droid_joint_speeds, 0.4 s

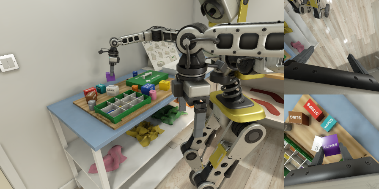R joints 98 53 -105 60 -82 71 1, 580 -433 149, 24 2 -97, 10 -100 0, 47. L joints 3 108 11 126 113 -90 37, 305 343 247, 0 0 -100, 0 100 0, 110. Torso joints 417. Base. Camera 447 716 519, -5 -90 -44, -99 10 -9

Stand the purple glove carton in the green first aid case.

[0.39, 0.21, -0.28, 1.32, -0.41, 0.13, 2.09, 0.59, -0.01, 0.00, 0.00, 0.00, 0.00, 0.00, 0.00, 0.00, 0.000, 0.000, 0.000, 0.000]
